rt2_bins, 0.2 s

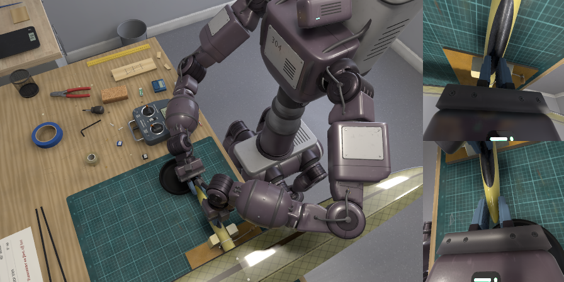R 556 183 47, 0 85 -53, 100 0 -1, 21. L 551 313 73, 12 15 -98, -99 1 -12, 13. Camera 742 606 1124, -26 -46 -85, -89 46 2

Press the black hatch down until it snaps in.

0 128 128 128 128 128 128 141 125 130 143 127 125 128 211
